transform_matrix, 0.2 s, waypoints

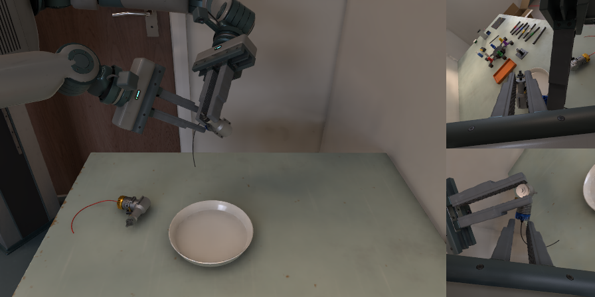R 684 124 152, 46 70 -55, 1 -62 -78, 22. L 730 89 194, 33 -83 -44, -88 -9 -47, 17. Camera 1088 -371 516, -48 68 -56, 82 58 0
right matrix: 0.890 0.014 0.456 0.684 -0.351 -0.620 0.702 0.124 0.292 -0.785 -0.547 0.152; gripper: 0.022
left matrix: -0.351 -0.878 0.325 0.730 -0.543 -0.092 -0.835 0.089 0.763 -0.470 -0.444 0.194; gripper: 0.017

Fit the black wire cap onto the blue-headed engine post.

right matrix: 0.890 0.014 0.456 0.677 -0.350 -0.620 0.702 0.119 0.292 -0.784 -0.547 0.156
left matrix: -0.352 -0.878 0.326 0.730 -0.542 -0.092 -0.835 0.089 0.763 -0.471 -0.444 0.195; gripper: 0.000
